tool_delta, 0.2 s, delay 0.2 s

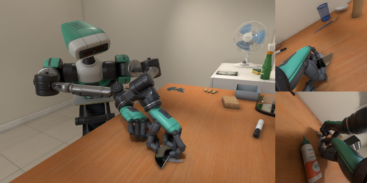R 4 340 487, 6 90 -43, 61 -38 -70, 0, tips 33 78 95, 29 111 121, 5 40 64, -10 37 59, -22 37 55. L 66 325 411, -12 98 -18, -85 -1 53, 22, tips 17 -21 107, 17 -72 107, 6 -43 68, -10 -42 60, -21 -40 54. Camera 1077, -1 30 95, 100 3 0

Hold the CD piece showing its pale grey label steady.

R501498503501500499500t500500499i500494502m500500501r500500500l500500501 L496501510500500500497t500498499i500503499m500500500r500500499l500500500
